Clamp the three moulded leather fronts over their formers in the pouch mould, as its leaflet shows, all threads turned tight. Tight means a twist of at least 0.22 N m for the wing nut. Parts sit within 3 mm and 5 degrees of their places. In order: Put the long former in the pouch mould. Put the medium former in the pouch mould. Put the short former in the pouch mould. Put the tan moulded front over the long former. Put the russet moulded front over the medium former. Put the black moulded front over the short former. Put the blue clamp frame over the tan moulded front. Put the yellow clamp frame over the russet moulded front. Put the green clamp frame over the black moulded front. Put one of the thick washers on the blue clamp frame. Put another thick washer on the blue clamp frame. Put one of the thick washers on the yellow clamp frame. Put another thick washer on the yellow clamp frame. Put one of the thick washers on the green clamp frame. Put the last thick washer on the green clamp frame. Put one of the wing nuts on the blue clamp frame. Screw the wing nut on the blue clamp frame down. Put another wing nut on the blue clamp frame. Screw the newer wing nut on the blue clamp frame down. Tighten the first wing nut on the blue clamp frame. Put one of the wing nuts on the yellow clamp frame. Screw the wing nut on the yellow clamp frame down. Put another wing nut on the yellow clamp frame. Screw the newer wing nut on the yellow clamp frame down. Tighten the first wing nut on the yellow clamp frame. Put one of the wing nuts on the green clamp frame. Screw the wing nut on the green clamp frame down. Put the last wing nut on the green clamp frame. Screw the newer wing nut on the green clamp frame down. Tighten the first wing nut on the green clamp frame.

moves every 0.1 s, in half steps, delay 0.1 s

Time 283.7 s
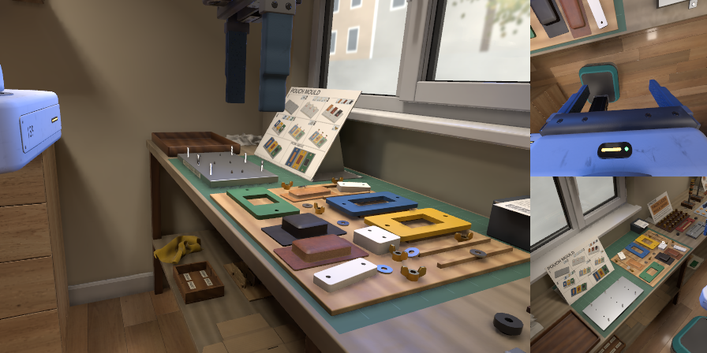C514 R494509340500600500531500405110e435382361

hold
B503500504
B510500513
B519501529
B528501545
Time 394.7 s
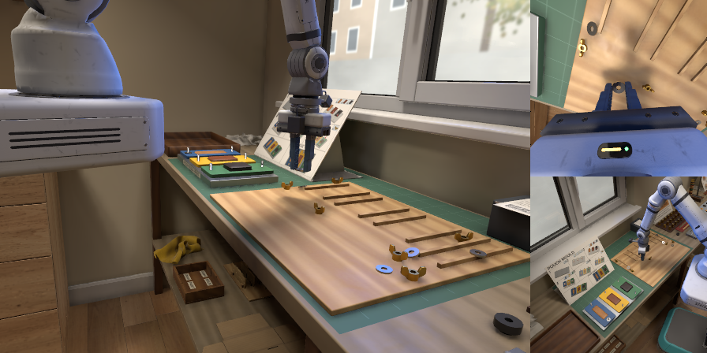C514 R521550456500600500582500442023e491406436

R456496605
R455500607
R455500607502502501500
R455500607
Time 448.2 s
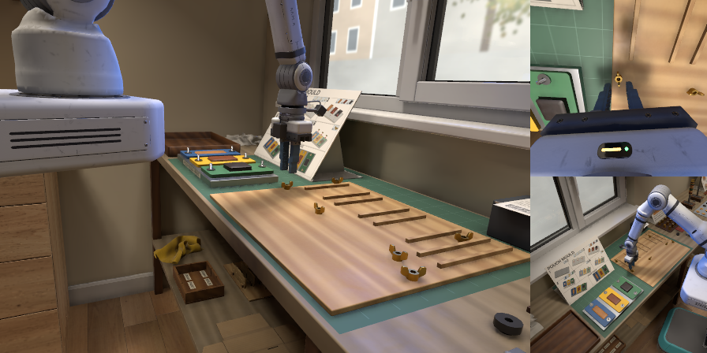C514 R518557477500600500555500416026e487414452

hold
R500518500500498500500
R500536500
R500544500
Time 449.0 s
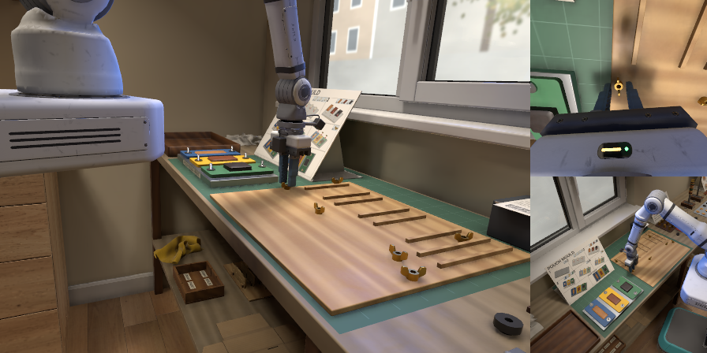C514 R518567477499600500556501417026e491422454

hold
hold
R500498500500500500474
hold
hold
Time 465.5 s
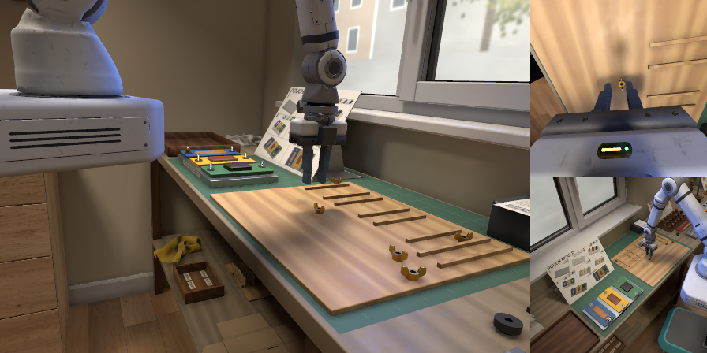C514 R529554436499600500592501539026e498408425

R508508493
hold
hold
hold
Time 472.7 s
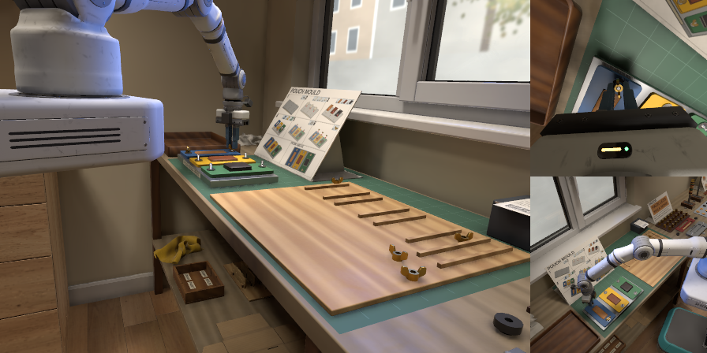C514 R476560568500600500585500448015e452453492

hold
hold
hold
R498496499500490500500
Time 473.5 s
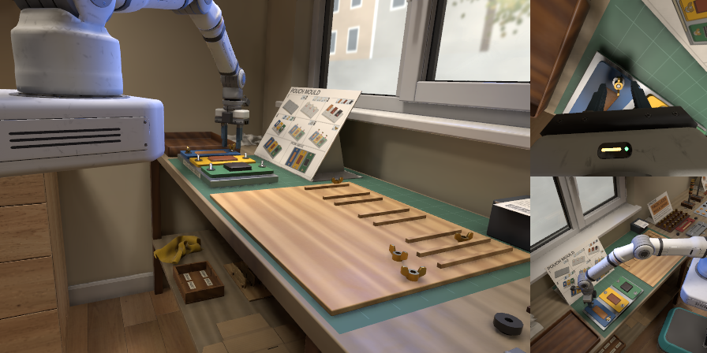C514 R475559567500600500593500462044e452451491

R478496483500460500500
R478498483500470500500
hold
hold
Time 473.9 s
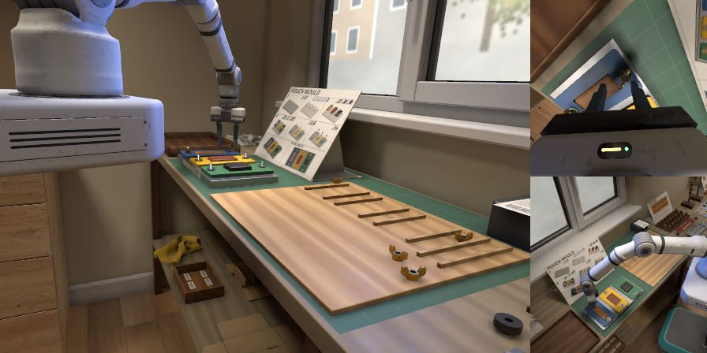C514 R472558564500600500599500489044e450446491

hold
hold
R485498496
R474500495
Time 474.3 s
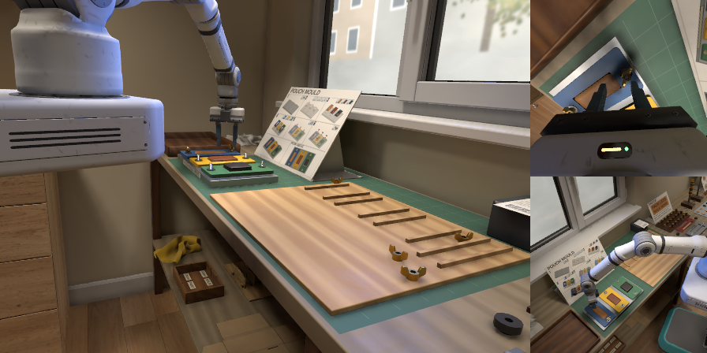C514 R472558564500600500600500490044e450446491

R469500504
R472500516
R481500531
R492500539
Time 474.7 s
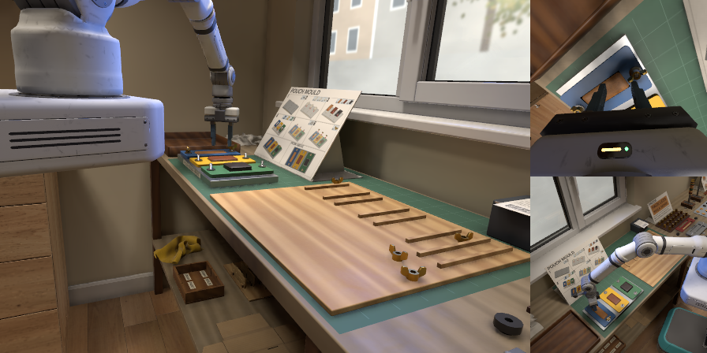C514 R467558564500600500599500490044e447445491

R507500541
R516500538
R527500521
R532500504
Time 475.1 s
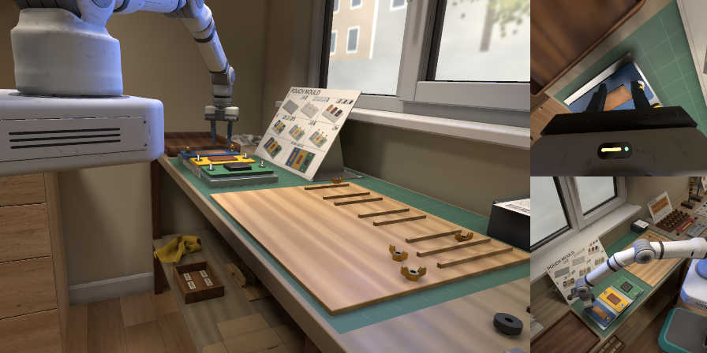C514 R466558572500600499599500490043e447455493

R531500489
R527500478
R515500464
R505500458
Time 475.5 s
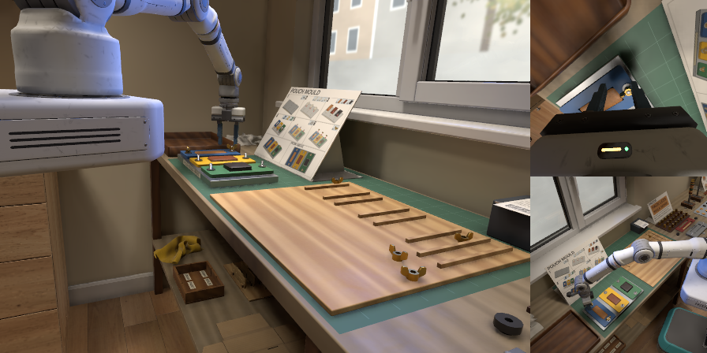C514 R472558571499600500599501490043e450455493

R489500459
R476500469
R468500486
R467500500
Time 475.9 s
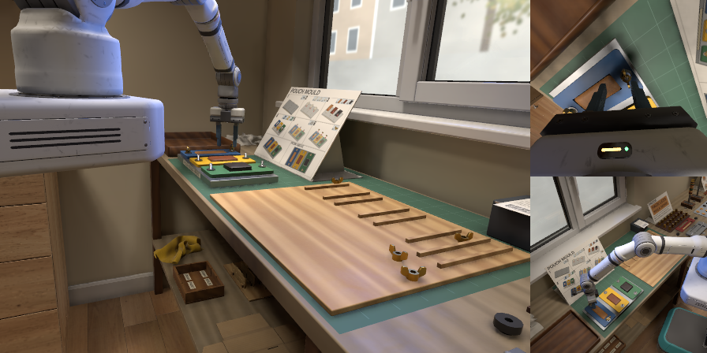C514 R471558564500600500599500490044e450446491

R471500515
R477500530
R491500538
R505498539
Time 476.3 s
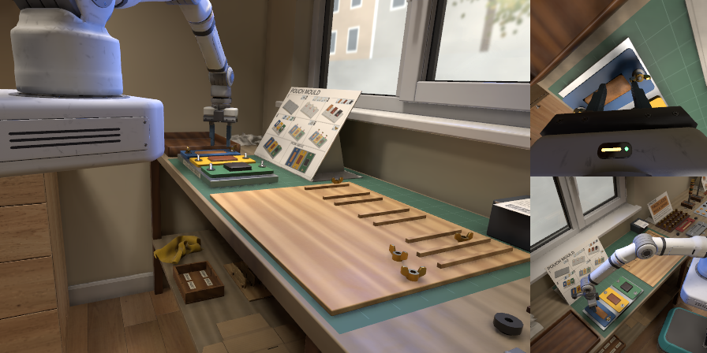C514 R466558567500600500599500490044e447447492

R517498536
R527500524
R531502506
R532500492
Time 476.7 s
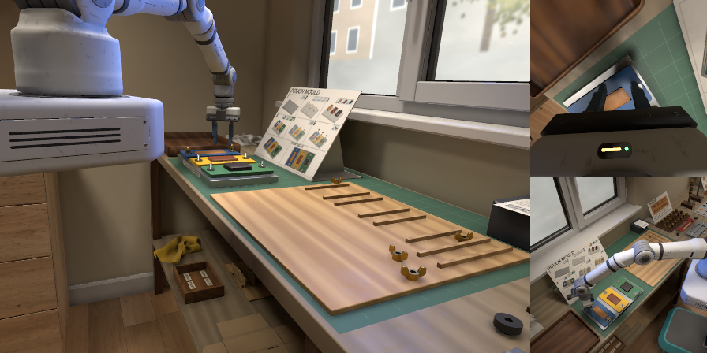C514 R468558573500600499599500490043e448456494

R527500478
R519500466
R503500460
R490500457
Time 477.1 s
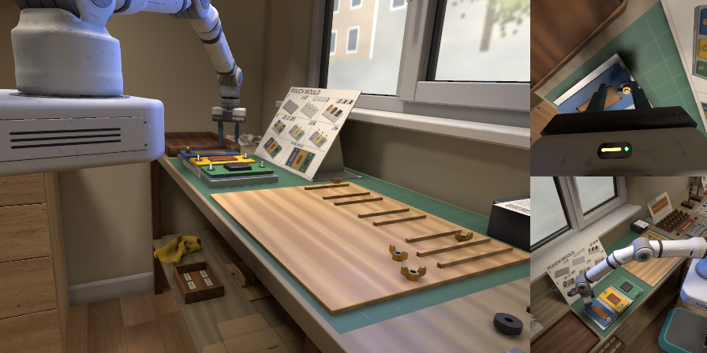C514 R473558570499600500599501490043e451453492

R479500466
R471500482
R467500500
R469500514
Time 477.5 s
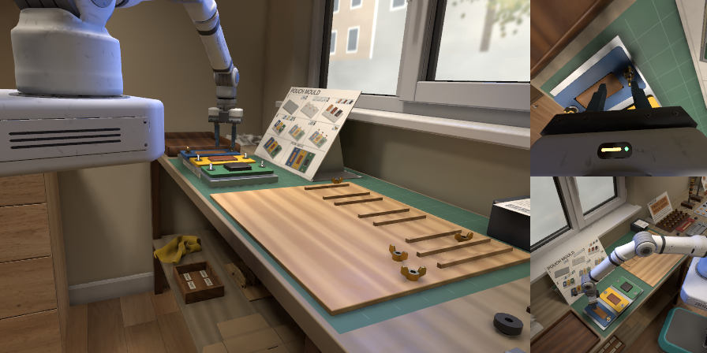C514 R470558564500600500599500490044e449445491

R476500527
R489500537
R503500538
R515498537
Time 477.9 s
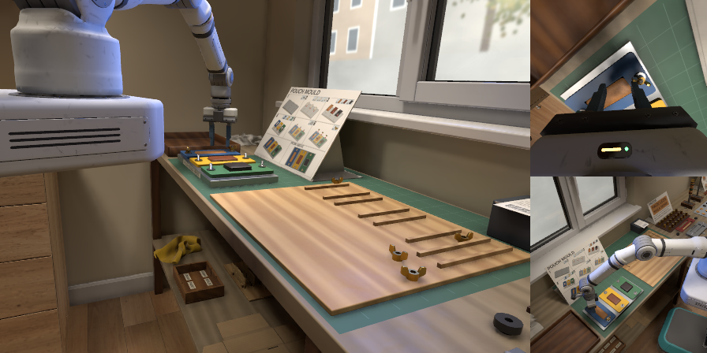C514 R466559568500600500599500490044e447449493

R526500525
R533500510
R531500493
R529500479
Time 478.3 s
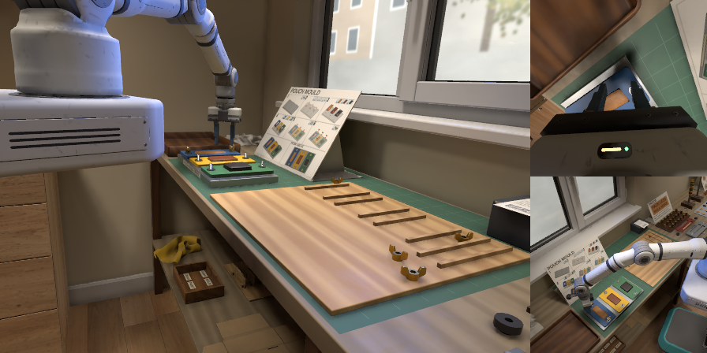C514 R469558573499600499599500490043e449457494

R517500465
R505500458
R490500457
R480500467
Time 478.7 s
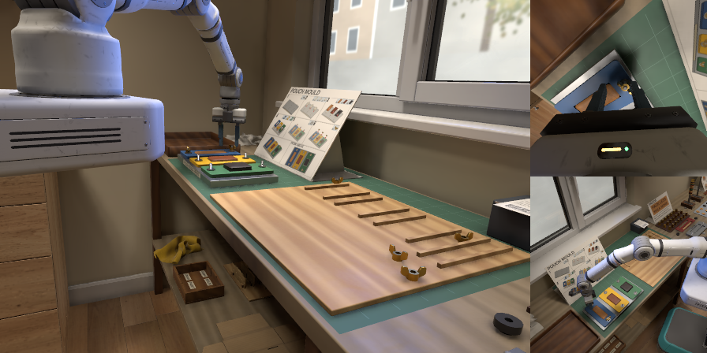C514 R473559568500600500600501490044e451451492

R472500484
R468500498
R469498514
R474498528
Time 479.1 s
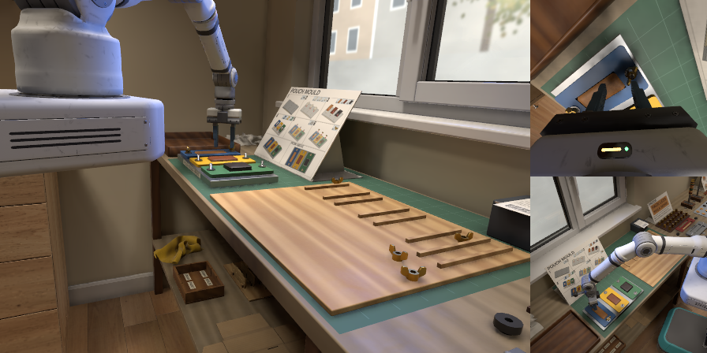C514 R469559564500600500599500490044e449445491

R487500536
R501500538
R515500537
R524500528
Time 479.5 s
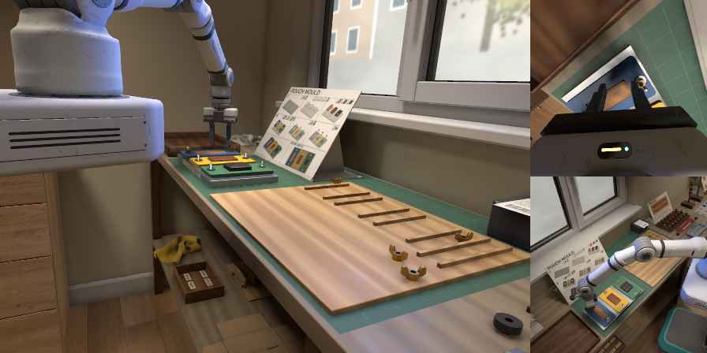C514 R466559569500600499599500489044e447452493

R530500510
R531500496
R529500479
R521500466
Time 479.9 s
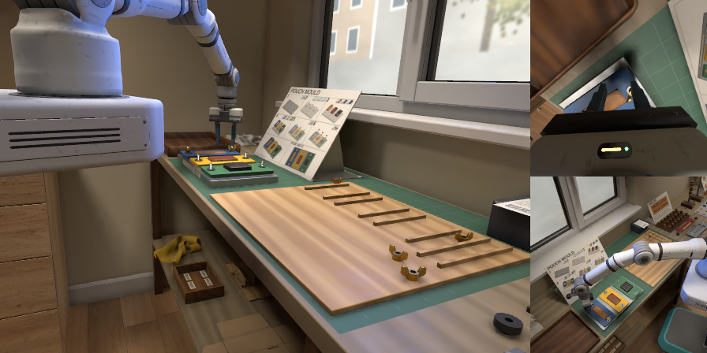C514 R471559573499600500599501490043e449457493

R506500459
R495500458
R492500474
R497498490
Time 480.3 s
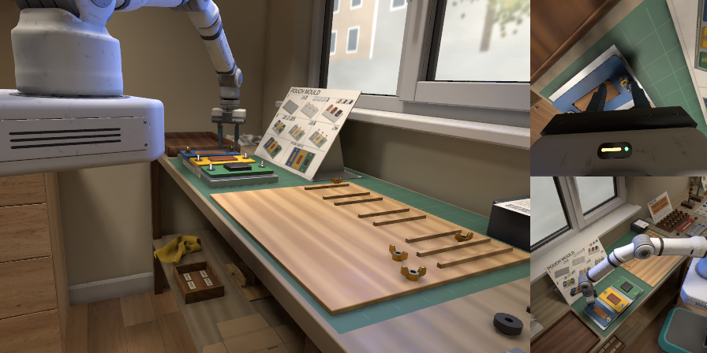C514 R473559566500600500599500490044e451449491

R498500499
hold
R502500501
R514500511
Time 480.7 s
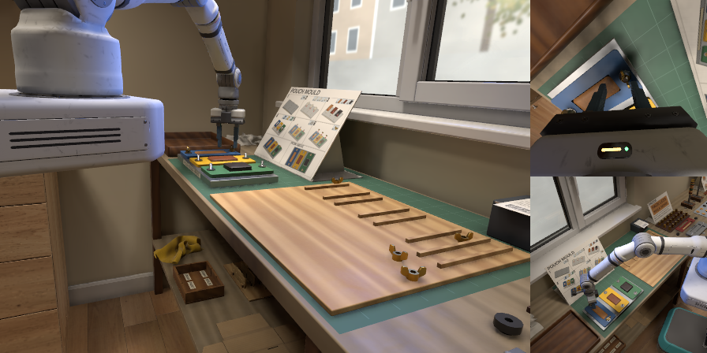C514 R472559565500600500599500490044e451447491

R527500521500502500486
R522508517
R507516508
R499512502
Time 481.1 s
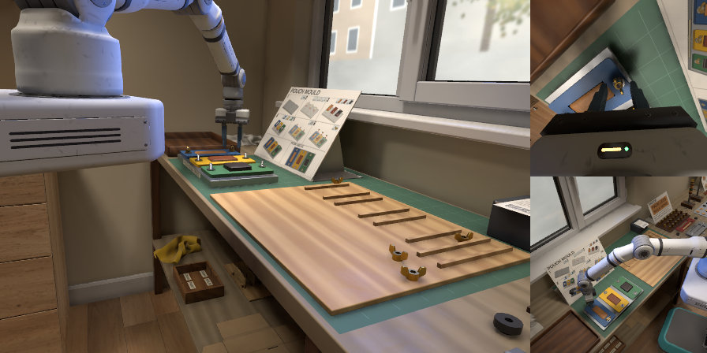C514 R476560568500600500599500489036e453453492

hold
hold
R500498500500500500470
hold
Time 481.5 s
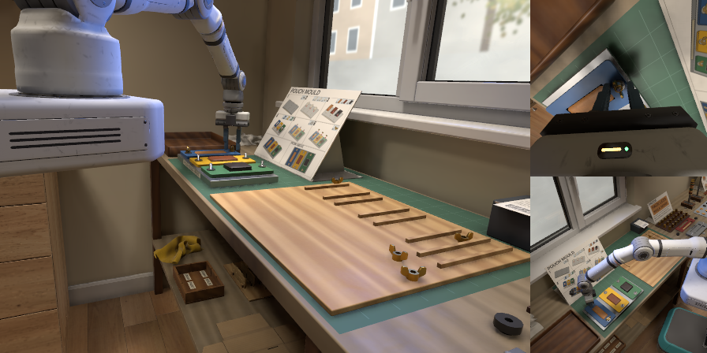C514 R476561568500600500599500489030e453454492

hold
hold
R500500500500508500500
R500500500500546500500
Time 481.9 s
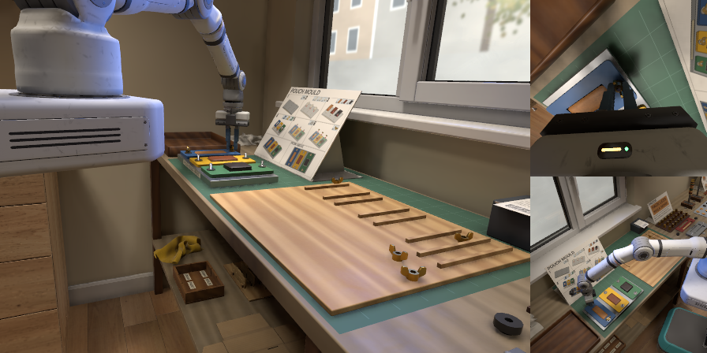C514 R476561568500600500599500489014e453454492

R500500500500586500500
R500500500500606500500
R500500500500610500500
R500500500500612500500
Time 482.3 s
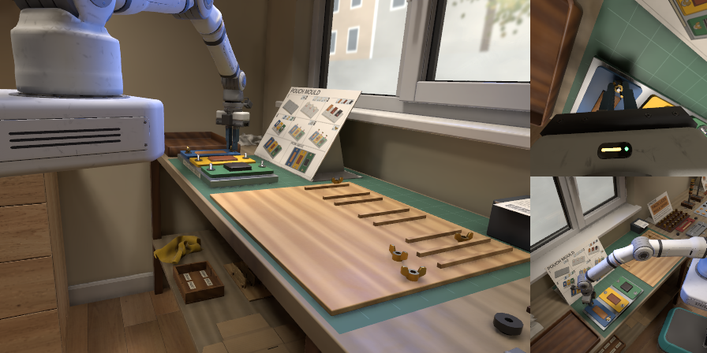C514 R476561568500600500587500450014e453454492

R500500500502612501500
R500500500502612501500
R500500500500610500500
R500500500500610500500
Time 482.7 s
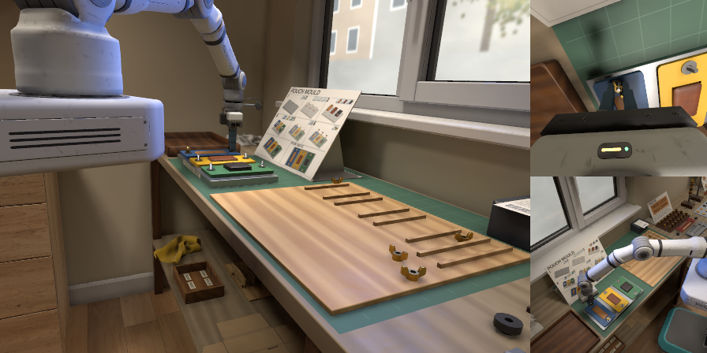C514 R476561568500600500524500403014e453454492

R500500500500612500500
R500500500501614498500
R500500500501612498500
R500500500500612500500
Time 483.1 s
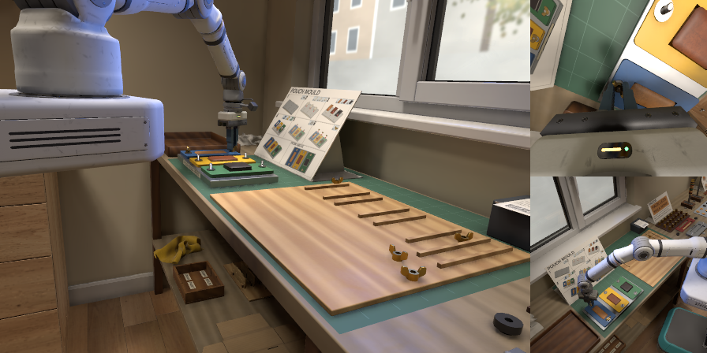C514 R476561568500600500439500421014e453454492

R500500500502606501500
R500500500501570498500
R500500500501530498500
hold
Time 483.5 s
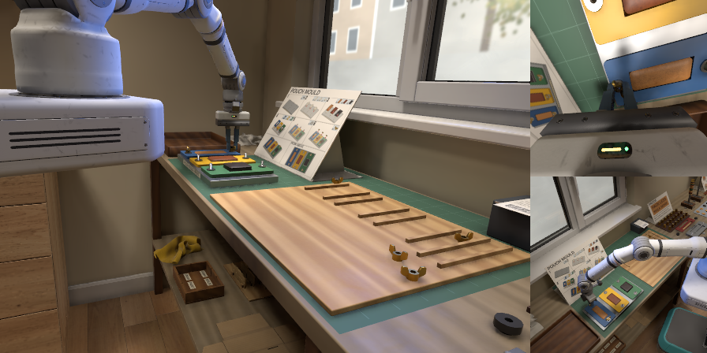C514 R476561568500600500404500473014e452454492

hold
R500500500500504500517
hold
hold
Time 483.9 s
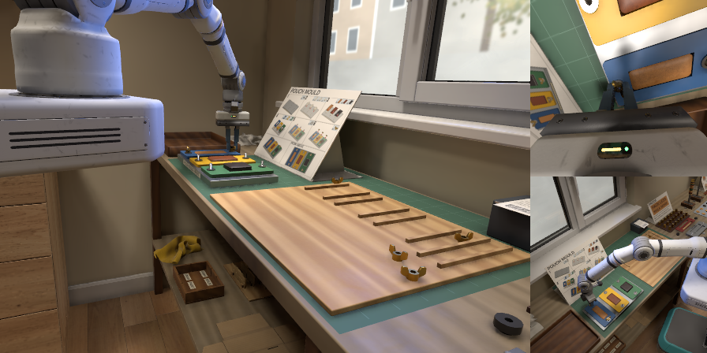C514 R476561568500600500403500478014e452454492

hold
hold
R500498500
hold
hold
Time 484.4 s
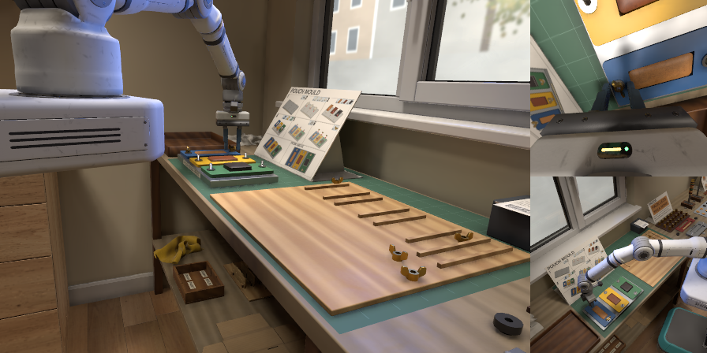C514 R476561568500600500402500479031e452454492

hold
R498476499500492500500
R492454497500480500500
R485454493500458500500
R476474489500440500500
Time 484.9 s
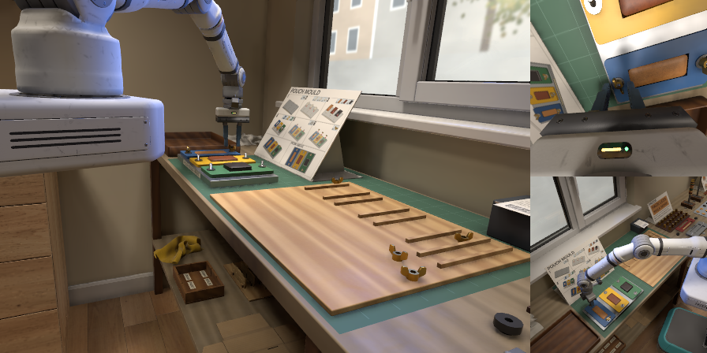C514 R476557568500600500404500473031e452450491

R471488488500430500500
R470490487500428500500
R471492485500430500500
R471494485500430500500
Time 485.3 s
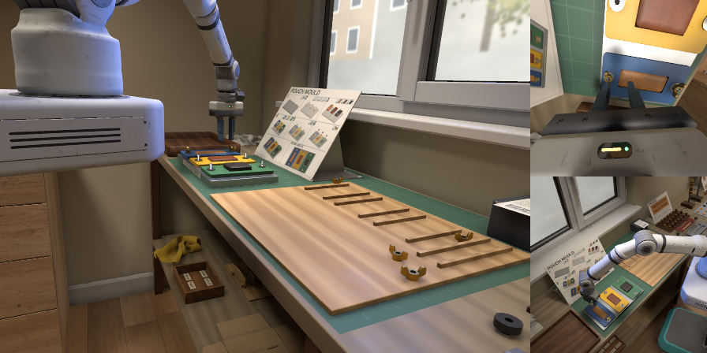C514 R470553565500600501427501432031e449442490

R469498484500430500500
R470498487500428500500
R470498487498428499500
R470498487498430499500
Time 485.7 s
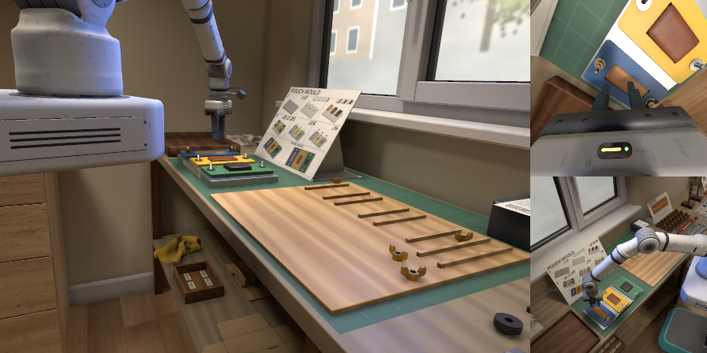C514 R464552563500600501464501407031e446438489

R468498486499430502500
R469500484499430502500
R471500485500430500500
R470498487500428500500
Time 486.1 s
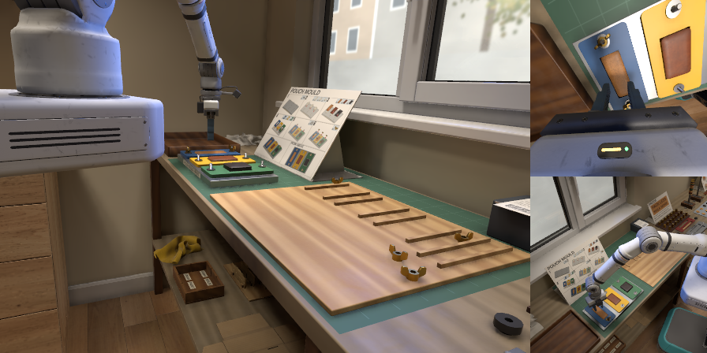C514 R457552559500600500521500402031e443434489

R468498486500428500500
R469500484500430500500
R469500484500430500500
R468500486500430500500
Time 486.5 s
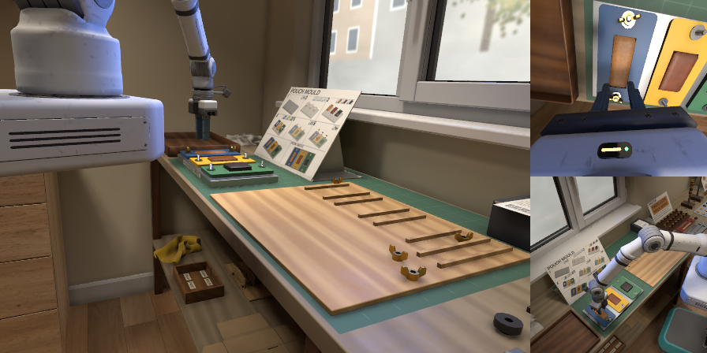C514 R451552556500600501567501426031e439431488

R470500487498430499500
R471502485498432499500
R470504487500442500500
R470508487500456500500
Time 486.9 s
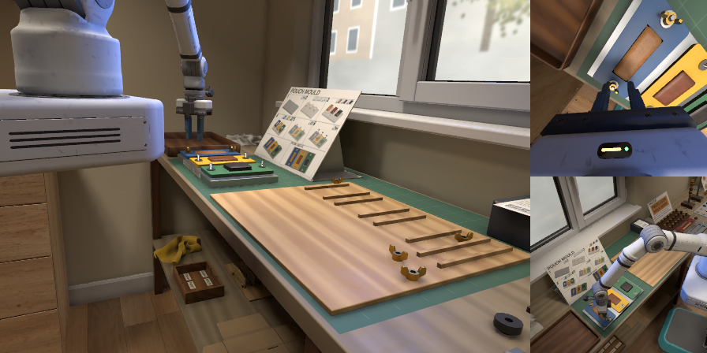C514 R445552553500600500595500468031e436428487

R482506491500474500500
hold
hold
hold
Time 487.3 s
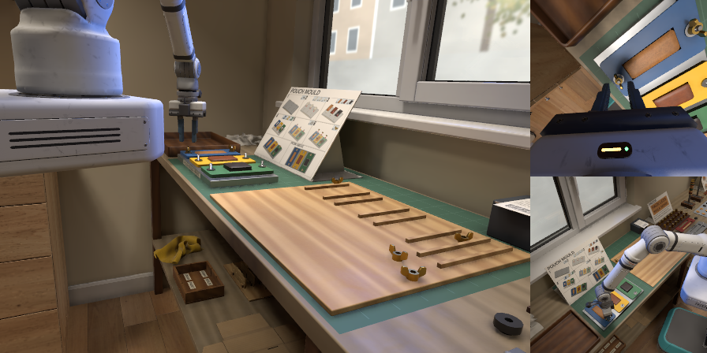C514 R441553552500600500599500489031e433428487

R500512500500502500500
R500524500
R500530500500502500500
R500528500
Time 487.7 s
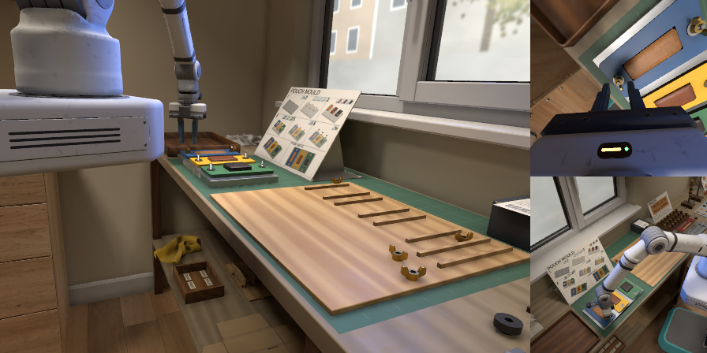C514 R441556552500600500599500488031e434429488

R498524499
R500518500
hold
hold
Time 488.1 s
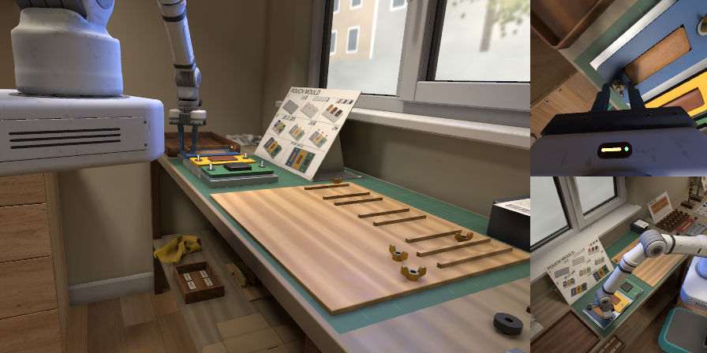C514 R441561552500600500599500487031e434433489

hold
R500500500500500500468
hold
hold
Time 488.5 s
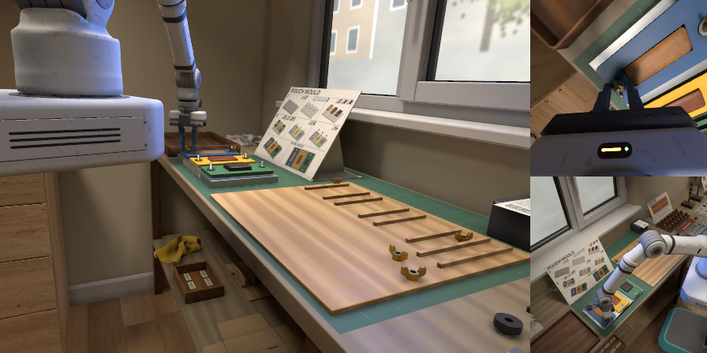C514 R441561552500600500599500487023e434433489

hold
hold
hold
R500498500500522500500
R500498500500564500500
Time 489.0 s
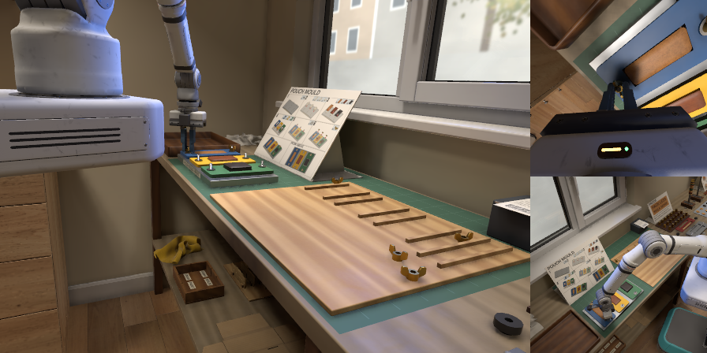C514 R441561552500600500599500487014e434433490

R500498500500594500500
R500498500500604500500
R500498500500604500500
R500498500502604501500
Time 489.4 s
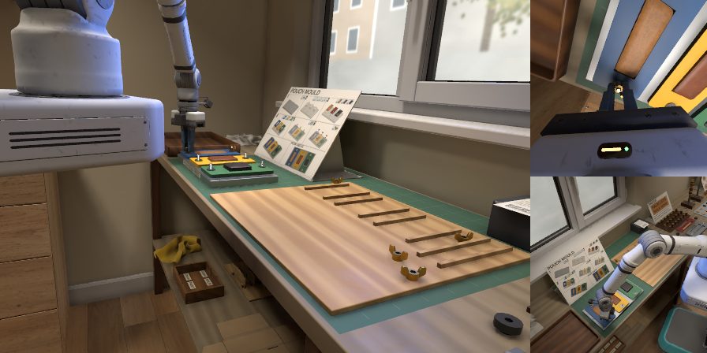C514 R441561552500600500582500443014e434433490

R500498500502606501500
R500498500500606500500
R500498500500606500500
R500498500500606500500
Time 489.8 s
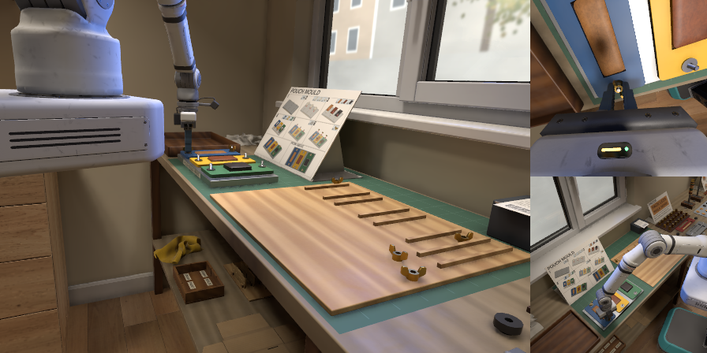C514 R441561552500600500511500401014e434433490

R500498500502606501500
R500498500502606501500
R500498500500606500500
R500498500500606500500
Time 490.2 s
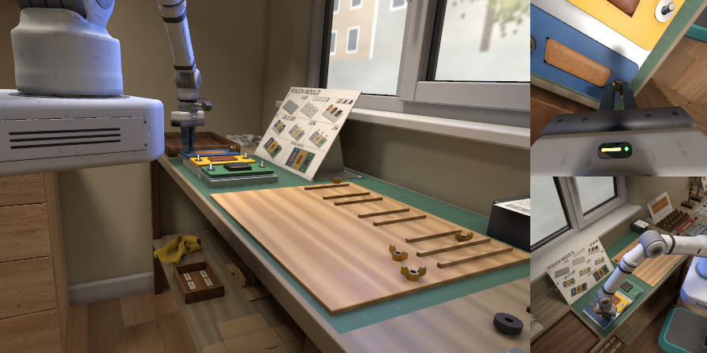C514 R441561552500600500440500420014e434433489

R500498500501584498500
R500498500501546498500
hold
hold
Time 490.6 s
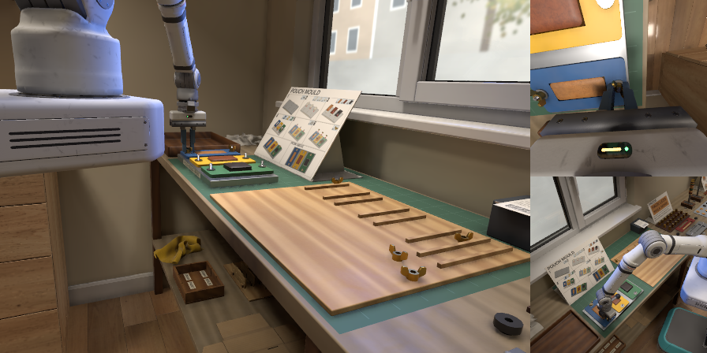C514 R441561552500600500408500462014e434433490

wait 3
R500496500
hold
hold
R500496500500504500517
hold
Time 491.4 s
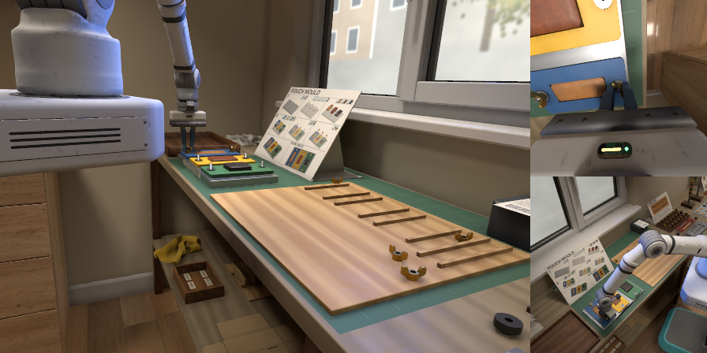C514 R441561552500600500407500464014e433433489

hold
hold
hold
hold
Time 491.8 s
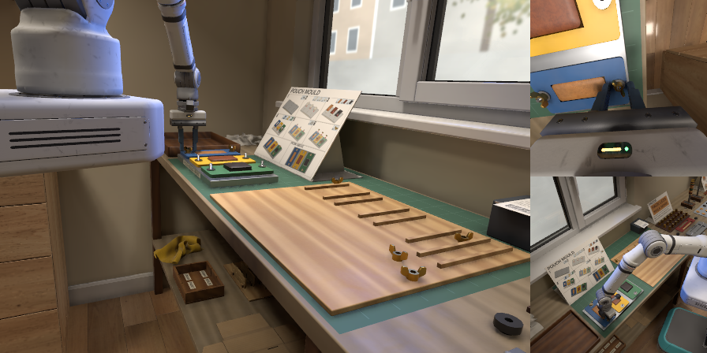C514 R441561552500600500406500465031e434433489

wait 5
R500502500
hold
R500500500
hold
